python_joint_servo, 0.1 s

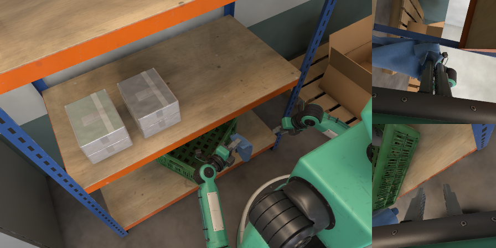R joints -5 24 -21 129 20 -86 59, 435 -172 351, 40 23 -89, -34 -86 -38, 31. L joints -8 21 -11 120 89 -56 26, 437 72 462, 30 -95 -12, 5 -11 99, 4. Torso joints 214. Camera 5 480 1412, 54 -23 -81, -49 -87 -7
right.servo_j([-0.079, 0.427, -0.373, 2.251, 0.357, -1.497, 1.026])
right.gripper.move(0.031)
left.servo_j([-0.145, 0.369, -0.199, 2.101, 1.558, -0.978, 0.448])
left.gripper.move(0.004)
torso.move(0.214)

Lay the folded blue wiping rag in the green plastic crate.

right.servo_j([-0.079, 0.427, -0.374, 2.250, 0.357, -1.496, 1.026])
left.servo_j([-0.088, 0.301, -0.168, 1.986, 1.661, -0.953, 0.362])
left.gripper.move(0.000)
